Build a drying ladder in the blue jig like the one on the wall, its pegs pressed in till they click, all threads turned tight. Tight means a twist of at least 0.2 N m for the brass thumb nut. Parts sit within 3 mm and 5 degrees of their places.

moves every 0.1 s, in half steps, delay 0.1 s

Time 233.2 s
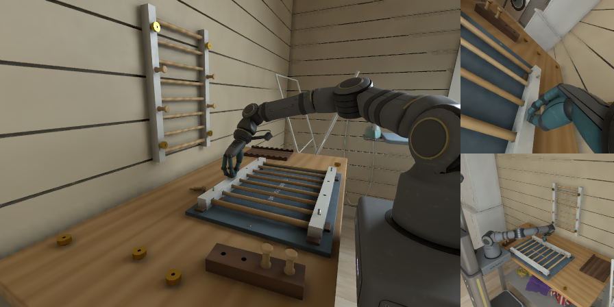C515 R506560429499600501426500433001t513534604i519543605m505552606e582499400

R499526501
R500530503
R500532503
R499532504t499508497i499497499m500491497
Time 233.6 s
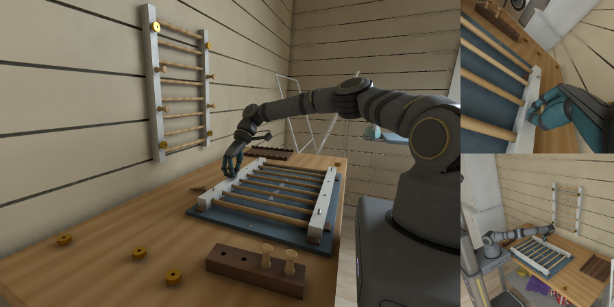C515 R506561428499600501426500433001t516533604i519542604m505551606e582499400

Rt498505498i500499500m500493498
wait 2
R499526504
hold
R499522504t499503500i500501500m500497500
R499516504t500501500i500501500m500499500
R499510504t500499500m500501500
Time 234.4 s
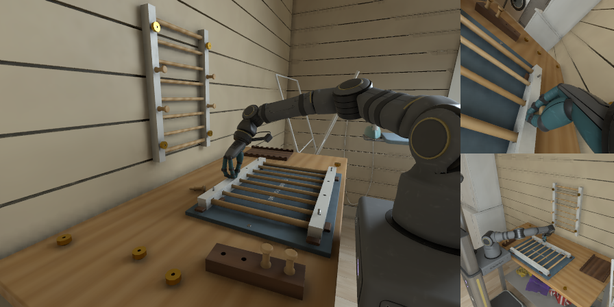C515 R506561428499600501426500433001t516532604i520542604m505550605e582499400

R499506504t500498500i500502500m500502500
R499504501t499497500i500503500m500503500
Rt499497500i500503500m500504500
Rt498489500i500515500m500510500
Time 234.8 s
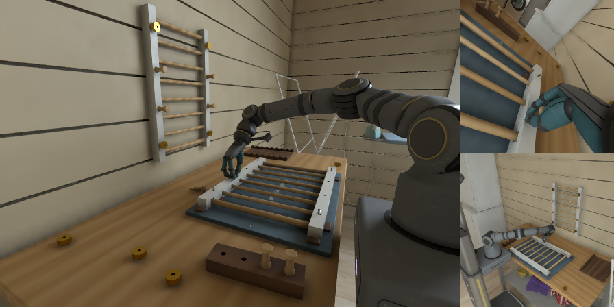C515 R506561429500600500426500433004t517531604i520543604m505552605e582499400

Rt496484500i500520500m500513500
R499502501t495483500i500520500m500513500
Rt495486500i500515500m500510501
Rt497491500
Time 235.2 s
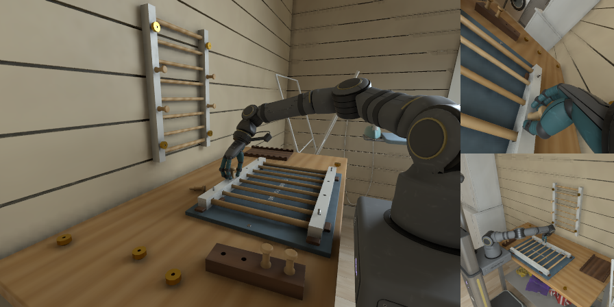C515 R505561429500600500426500433032t514518604i520561604m505563604e582499400

Rt500502501i500499501m500498501
Rt501506501i500496501m500497501
Ri500495501m500496501
Rt501505500i500495500m500495500
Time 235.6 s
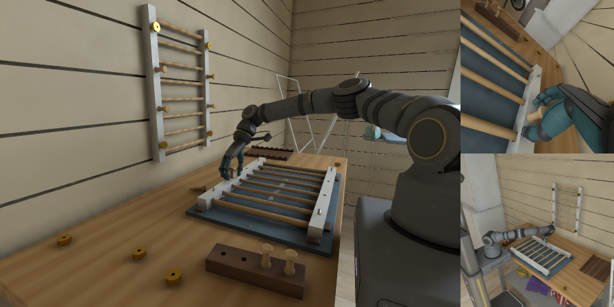C515 R505561429500600500426500433040t512513604i520566605m505566605e582499400

R501496501i500499500m500499500
R501482501t501510498i500496499m500496499
R500454500t502515497i500493499m500493498
R500424500t501516496i499492499m500492498
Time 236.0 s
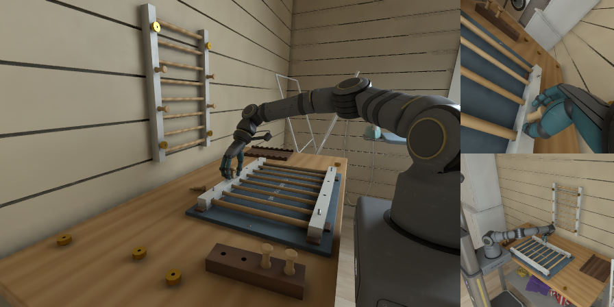C515 R506560429500600500426500433031t513519604i520562605m505562605e582498400

R500416500t500494501i500501501m500501501
R500430500t499489502
R500456500t499488502
Rt500495501
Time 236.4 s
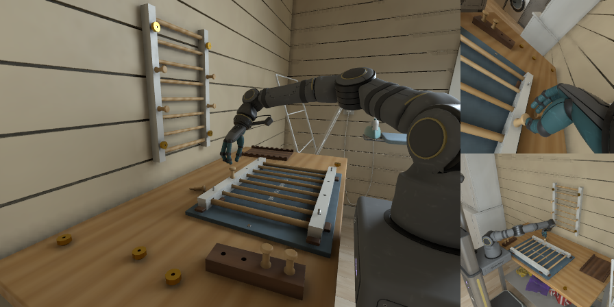C515 R506547429500600501426500433024t513523604i520559605m505559605e582492398

Rt500499500
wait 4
Rt500497501i500504501m500497498
Rt500488502i498513502m499486489
Rt500480501i497522500m499478474
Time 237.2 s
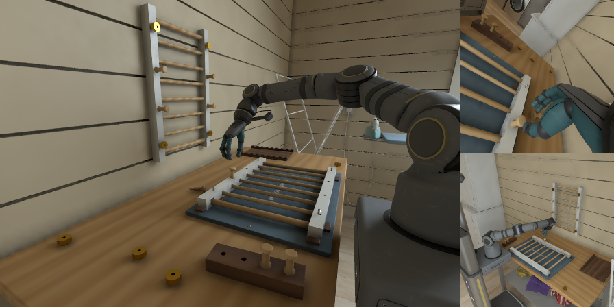C515 R506544429500600500426500433031t513518604i520562606m505560605e582491398

Rt500479499i495520498m500480466
Rt500483497i495515496m501489472
Rt500489497
Rm500499494
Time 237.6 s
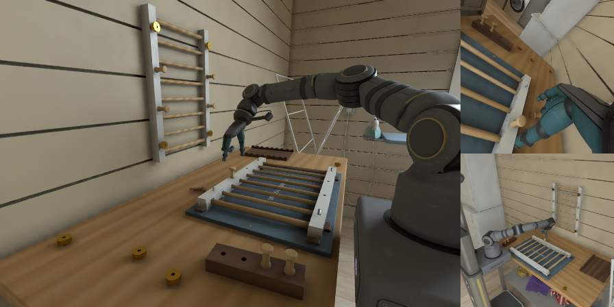C515 R506544429500600500426500433054t513494604i514586605m505536568e582491398

Rm500500496
Rm500501497
hold
hold
hold
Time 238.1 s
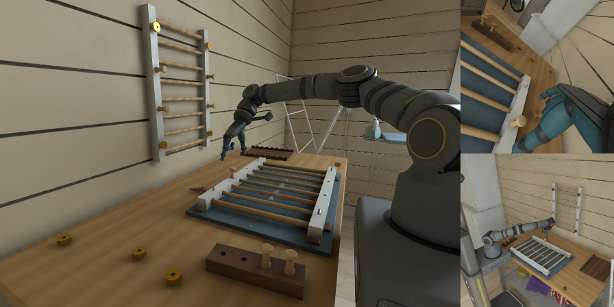C515 R506544429500600500426500433060t513490603i513589604m505537563e582491398

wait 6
R490490499t500508502i499492502
R479482499499506499500t500514502i499486502
R469480498493528496500t500516501i499483501
R466486498488554492500t500512500i500488500
R466492498483580492500t500510500i500489500e520472494
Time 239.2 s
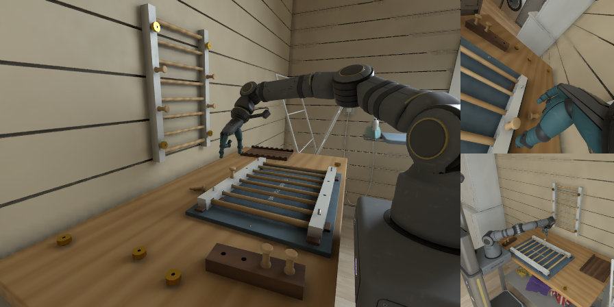C515 R503542429501600499422500437042t513501605i512576606m505537563e579491397

R467496500479594491500t500512500i500488500e527464489
R467496500474602495500t500506500i500494500
R467498500473604499500t500506499i501496499m500500499
R469500501475604504500t500499500i500497500
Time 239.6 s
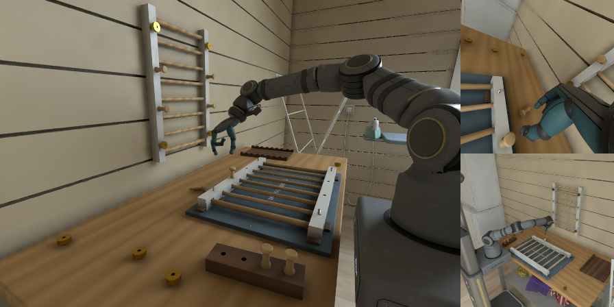C515 R496541428502599485401500488023t513514605i512563605m505537563e583485395

R470502499476604508500t500503500i500496500
R472504498476604511500t500503500
R473506497478604515500t500505500
R474510498482602516500t500503500i500497500
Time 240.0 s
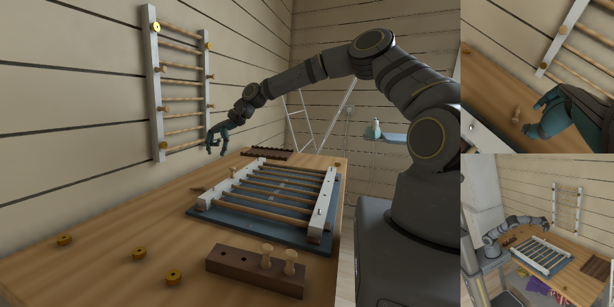C515 R490541427484595473414500552019t513516604i513559605m505536562e583473388

R476514496488598519500t500501500i500499500
R480512495491586519500t500502500i500497500
R484510496495572517500t500501500i500501500
R489510497496564516500
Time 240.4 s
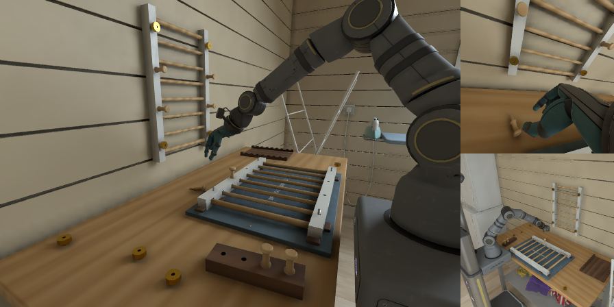C515 R485544427459589481460501592015t513519604i513558605m505536562e570462371

R486514498499562516500
R484522496500562514500
R477536495503554511500
R472570495504534507500
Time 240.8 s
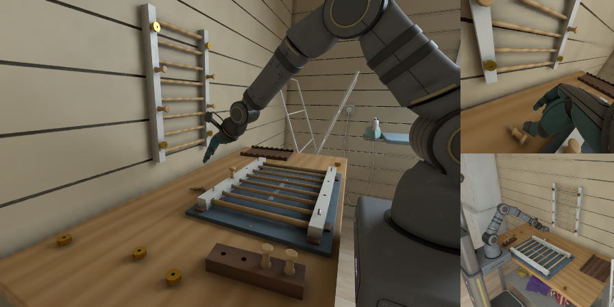C515 R483547427445584498499502600015t513520604i513559605m505536562e552463353

R472596495
R482596499
R493570499
R499536499500500500500
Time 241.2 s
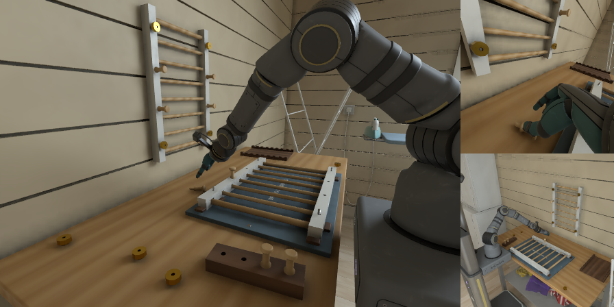C515 R478561426443582508514500599015t513520604i513559605m505536562e538476345

hold
hold
R501500501
hold
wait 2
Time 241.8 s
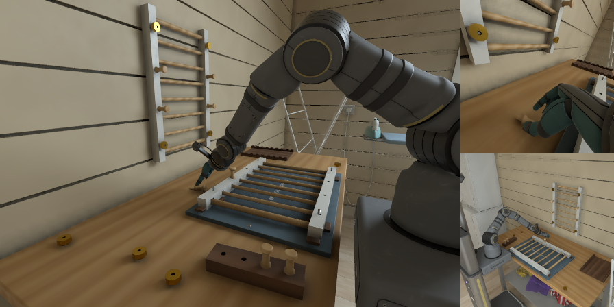C515 R478566426443582508514500599015t513520604i513559605m505536562e536479345

R501508501501502499500
R501518501
R500524500
R500524500
R500520500
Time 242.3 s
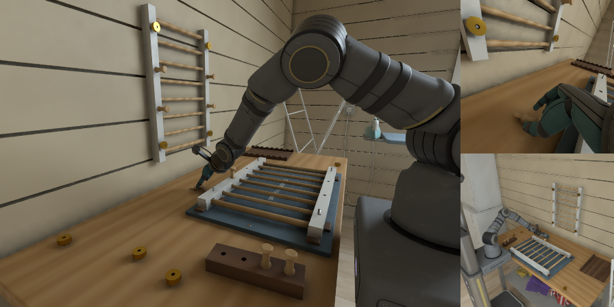C515 R478568426444582509515500599015t513520604i513559605m505536562e535481345

R500514500
hold
R501502501
hold
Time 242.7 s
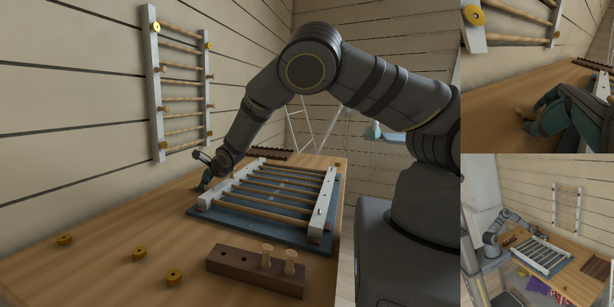C515 R478571426444582509515500599015t513520604i513559605m505536562e534483345

hold
Rt500505500i500495500
hold
Rt500505500i500495500
Rt500504500i500495500
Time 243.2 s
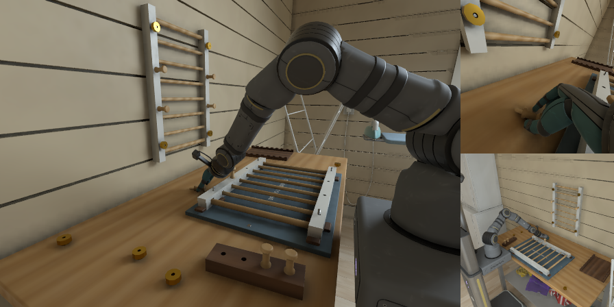C515 R478571426444582509515500599009t513523604i513555605m505536562e534483345

Rt499504500i500495500
Rt499504500i500495500
Rt500504500i501494500
Rt500501500i500498500
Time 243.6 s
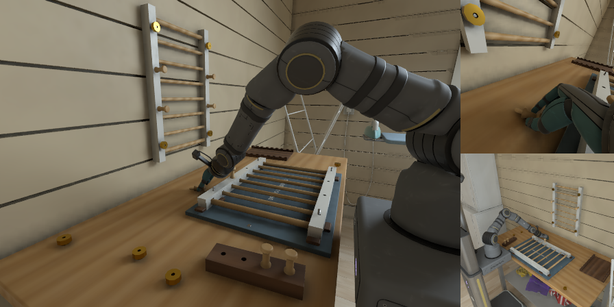C515 R478571426444582509515500599003t512527605i513550606m505536562e534483345

Rt501505498i501495498
Rt501507498i501493497m500500497
hold
Rt500508498i501493498
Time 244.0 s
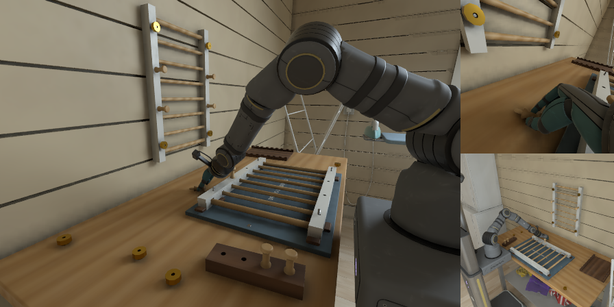C515 R478571426444582509515500599002t513528604i513548605m505537561e534483345

Rt501508498m500500497
hold
hold
R500494503i501492498m500500497
R501486501
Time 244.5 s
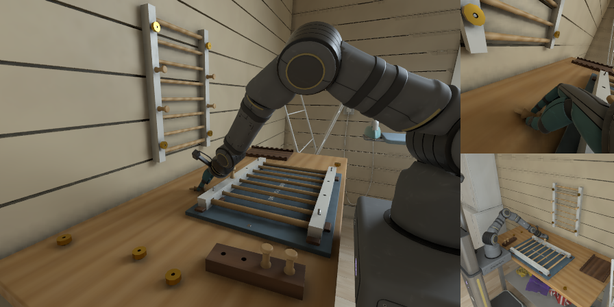C515 R478571426444582509515500599002t513528604i513549606m505537557e534483345

R504464504
R510442507
R520422516499496499500
R535418524498488493500
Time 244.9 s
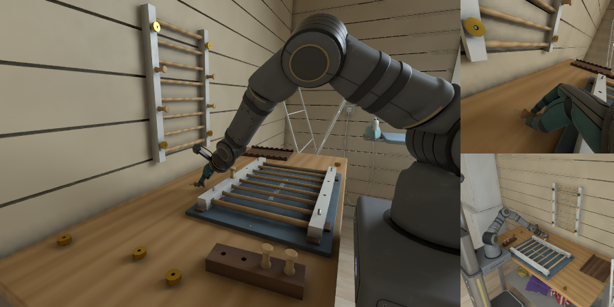C515 R478566427443582509515500599002t513528605i513548606m505537555e536480345

R539434531499468480500
R538454530500444467500
R532468530506422456500
R531470532513410454500
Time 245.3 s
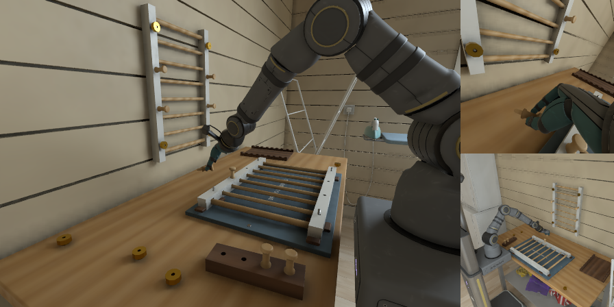C515 R485554431452588499497499600002t513528605i513548606m505537555e549467356

R532476530521406454500
R533480529527404457500
R533488526534404461500
R535492524540404466500
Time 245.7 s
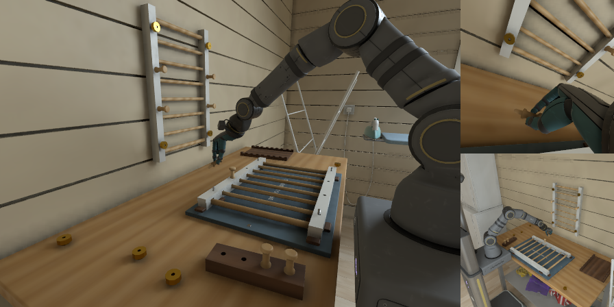C515 R492550436484598492443497582002t513528605i513548606m505537555e567465374

R537498522545406473500
R539500520549406480500
R540502521552406489500e603548556
R543504521552404497500e619570560
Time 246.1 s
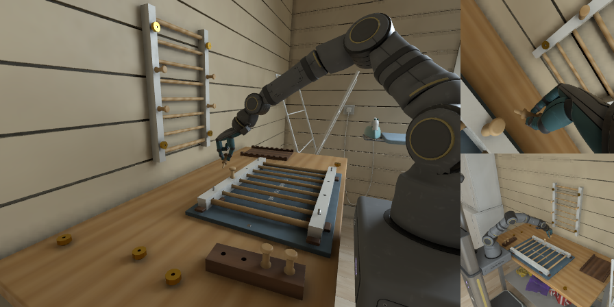C515 R500549442501598521404495526002t513528605i513548606m505537555e585472387

R546504524553404506500e633602560
R546502524551404513500
R547500528550406523500
R548500531546408530500
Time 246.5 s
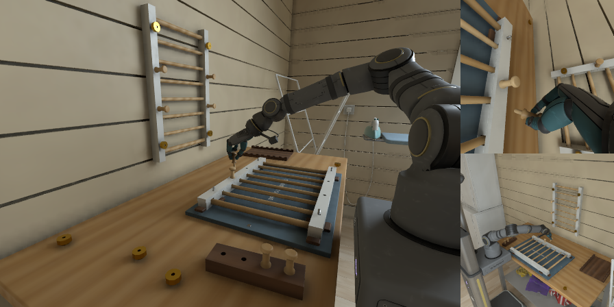C515 R507550446481588544404494471002t513528605i513548606m505537555e603486395

R550506534539414534500
R549512533531426532500
R543518530519450524500
R533520523510474512500
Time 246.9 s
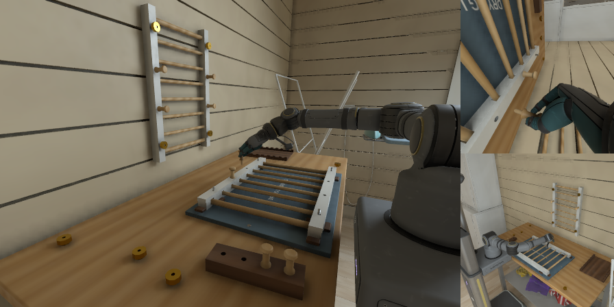C515 R517550453438566542439492421002t513528605i513548606m505537555e613518398

R520516514504490504500
hold
hold
hold
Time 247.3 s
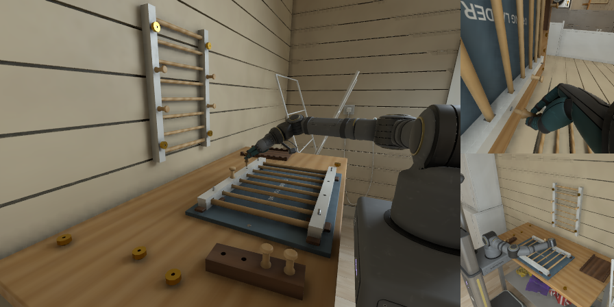C515 R520553455432562539445492417002t513528605i513548606m505537555e612520398

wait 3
R499500499
R500504497507500501500
R501506496510498501500
R500508497
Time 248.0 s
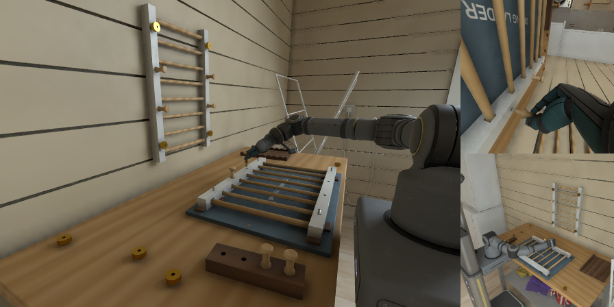C515 R520553455432561540445494417002t513528605i513548606m505537555e613520398

R500510500
R500510500
R500508500
hold
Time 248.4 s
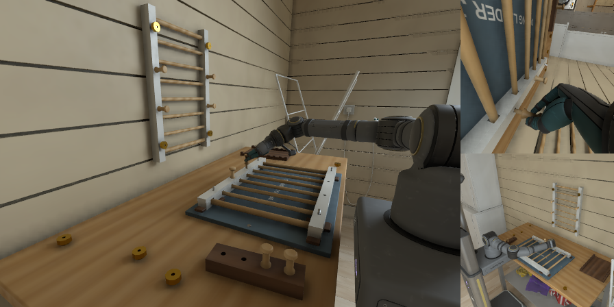C515 R520555455432561541446495416002t513528605i513548606m505537555e614521398

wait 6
R499500499
hold
R499502499
R500504500
R500506500
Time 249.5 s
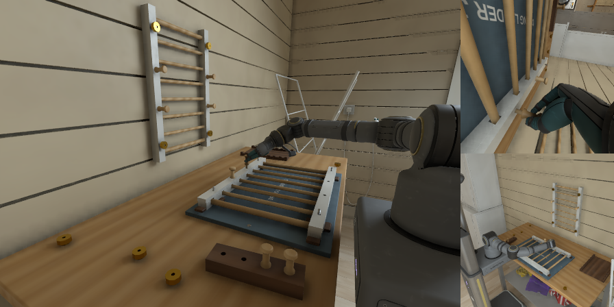C515 R520555455432561541446495416002t513528605i513548606m505537555e614521398

R500506500
hold
R497504500
hold
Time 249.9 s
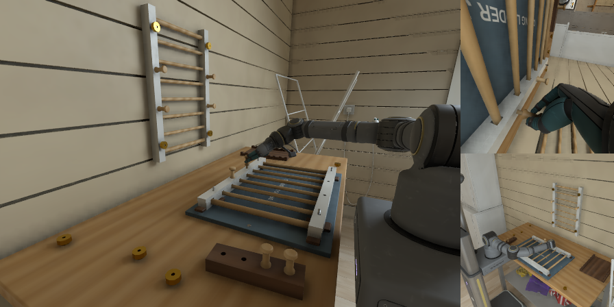C515 R520556455432560541446495416002t512528604i513548606m505537555e614522398

R500500500
hold
hold
R497500500
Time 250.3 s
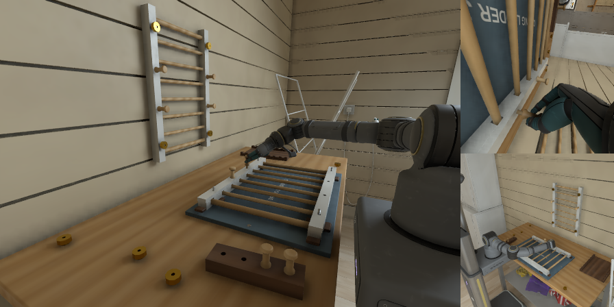C515 R521556455432561541446495416002t512528604i513548606m505537555e614522398

hold
hold
hold
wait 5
R499498501
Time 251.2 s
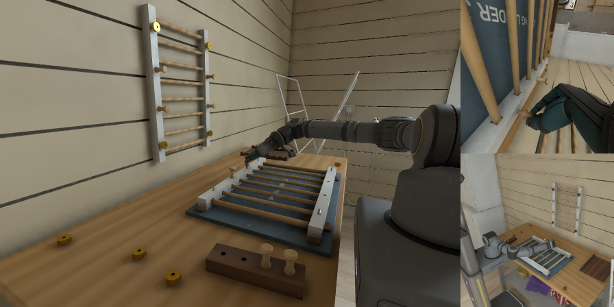C515 R520556455432561541446495416002t512528604i513548606m505537555e614522398

hold
hold
R497498500
hold
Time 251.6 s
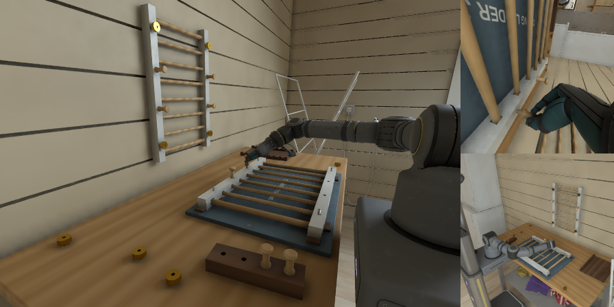C515 R520556455432561541446495416002t512528604i513548606m505537555e613521398

hold
R500498500
hold
hold
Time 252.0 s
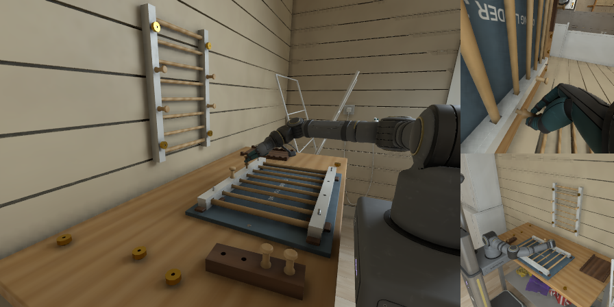C515 R520556455432561541446495416002t513528604i513548606m505537555e613521398

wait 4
R499502499
hold
hold
R499502499
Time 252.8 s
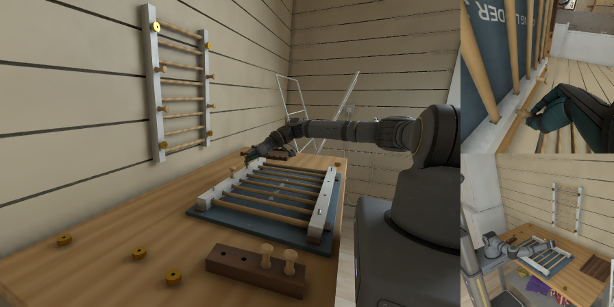C515 R520556455432561541446495416002t513528604i513548606m505537555e614521398

R497504500
R499506501
R499506501
Rt502507499i501492497m500501499
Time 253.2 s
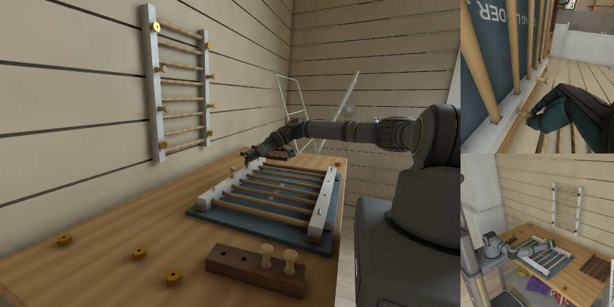C515 R520556455432560541446495416002t512528604i513548606m505537555e613522398

R499500501
hold
hold
hold
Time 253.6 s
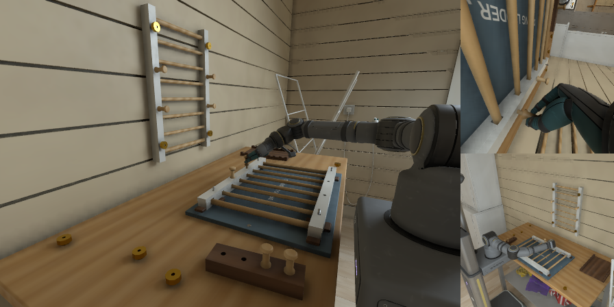C515 R520556455432561541446495416002t512528605i513548606m505538554e613522398

R499500499t503507498
hold
hold
hold
hold
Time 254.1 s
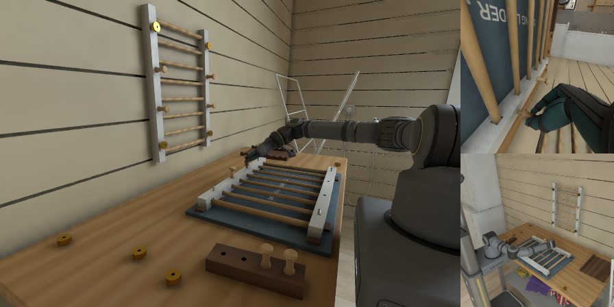C515 R520556455432561541446495416002t512527605i513548605m505538554e613522398

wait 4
R497498500
hold
hold
R499498499
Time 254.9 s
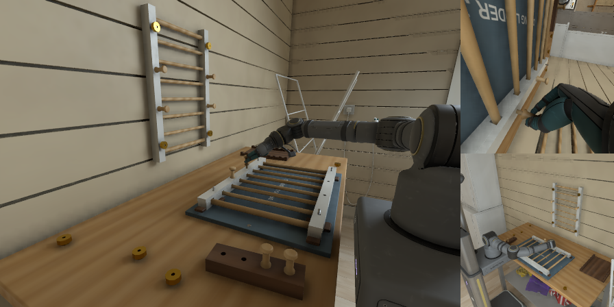C515 R520556455432561541446495416003t513527605i513547605m505538554e613521398

hold
hold
hold
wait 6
R497500500
